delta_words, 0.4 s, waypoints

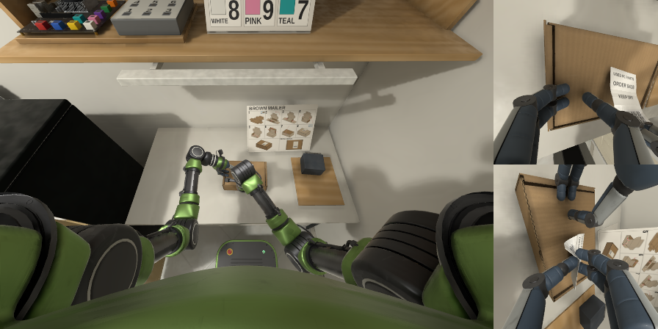R -11 774 378, 2 77 64, 3 -64 77, 0, tips 0 -5 144, 12 8 147, -12 6 146. L -95 826 423, 34 94 4, 94 -34 -5, 18, tips 0 18 146, 12 -17 146, -12 -16 146. Base. Head 0 60. Camera 925, 0 87 50, 100 0 0

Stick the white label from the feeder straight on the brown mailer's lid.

R up 31 away 15 tipaway 11 tipright 1t500507497i500494497m500493497 L left 1 down 7 near 1 tipaway 0 open 14t500500500i500490503m500482504 E496500
